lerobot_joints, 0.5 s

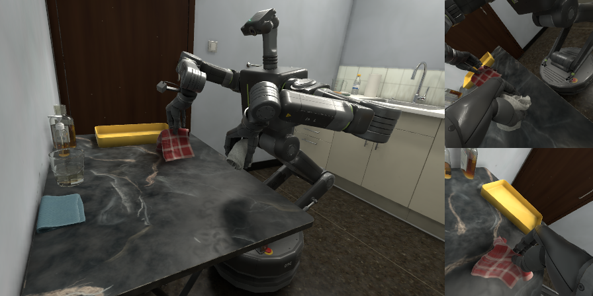R joints 115 -7 -103 70 92 -115 155, 514 21 855, 1 0 -100, 13 -99 0, 1, tips 16 36 125, 21 51 126, 3 51 126, -13 47 121, -28 49 110. L joints 81 77 -64 103 123 -88 -76, 405 338 836, 0 0 -100, 20 98 0, 12, tips 16 -32 125, 21 -59 126, 4 -58 125, -12 -53 122, -28 -55 109. Torso joints 156. Base. Camera 805 872 1103, -49 -81 -33, -87 49 8
{"right_j1.pos": 114.6, "right_j2.pos": -6.9, "right_j3.pos": -102.6, "right_j4.pos": 70.2, "right_j5.pos": 91.8, "right_j6.pos": -115.0, "right_j7.pos": 155.1, "right_grip.pos": 1, "right_thumb_x.pos": 15.6, "right_thumb_y.pos": 35.7, "right_thumb_z.pos": 124.8, "right_index_x.pos": 21.0, "right_index_y.pos": 51.4, "right_index_z.pos": 125.9, "right_middle_x.pos": 3.2, "right_middle_y.pos": 51.1, "right_middle_z.pos": 125.8, "right_ring_x.pos": -12.8, "right_ring_y.pos": 46.6, "right_ring_z.pos": 121.4, "right_little_x.pos": -27.9, "right_little_y.pos": 49.4, "right_little_z.pos": 109.5, "left_j1.pos": 80.6, "left_j2.pos": 77.3, "left_j3.pos": -63.5, "left_j4.pos": 102.6, "left_j5.pos": 122.6, "left_j6.pos": -87.7, "left_j7.pos": -76.3, "left_grip.pos": 12, "left_thumb_x.pos": 15.6, "left_thumb_y.pos": -31.7, "left_thumb_z.pos": 124.6, "left_index_x.pos": 20.6, "left_index_y.pos": -59.0, "left_index_z.pos": 125.8, "left_middle_x.pos": 4.2, "left_middle_y.pos": -58.1, "left_middle_z.pos": 125.4, "left_ring_x.pos": -12.3, "left_ring_y.pos": -53.0, "left_ring_z.pos": 121.6, "left_little_x.pos": -27.9, "left_little_y.pos": -54.5, "left_little_z.pos": 109.4, "t1.pos": 156.4, "forward.pos": 0.0, "left.pos": 0.0, "turn_left.pos": 0.0}

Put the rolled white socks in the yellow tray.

{"right_j1.pos": 127.2, "right_j2.pos": -1.5, "right_j3.pos": -102.4, "right_j4.pos": 80.3, "right_j5.pos": 97.9, "right_j6.pos": -114.3, "right_j7.pos": 146.4, "right_grip.pos": 0, "right_thumb_x.pos": 16.5, "right_thumb_y.pos": 53.1, "right_thumb_z.pos": 118.9, "right_index_x.pos": 20.0, "right_index_y.pos": 41.2, "right_index_z.pos": 121.9, "right_middle_x.pos": 4.2, "right_middle_y.pos": 47.0, "right_middle_z.pos": 123.7, "right_ring_x.pos": -12.8, "right_ring_y.pos": 46.5, "right_ring_z.pos": 121.4, "right_little_x.pos": -27.5, "right_little_y.pos": 50.1, "right_little_z.pos": 109.5, "left_j1.pos": 84.6, "left_j2.pos": 76.3, "left_j3.pos": -61.0, "left_j4.pos": 102.0, "left_j5.pos": 124.4, "left_j6.pos": -92.6, "left_j7.pos": -72.2, "left_grip.pos": 9, "left_thumb_x.pos": 15.5, "left_thumb_y.pos": -34.3, "left_thumb_z.pos": 124.0, "left_index_x.pos": 20.6, "left_index_y.pos": -57.0, "left_index_z.pos": 125.8, "left_middle_x.pos": 4.2, "left_middle_y.pos": -57.5, "left_middle_z.pos": 125.2, "left_ring_x.pos": -12.2, "left_ring_y.pos": -52.0, "left_ring_z.pos": 121.4, "left_little_x.pos": -27.8, "left_little_y.pos": -54.0, "left_little_z.pos": 109.4, "t1.pos": 156.2, "forward.pos": 0.0, "left.pos": 0.1, "turn_left.pos": 0.0}
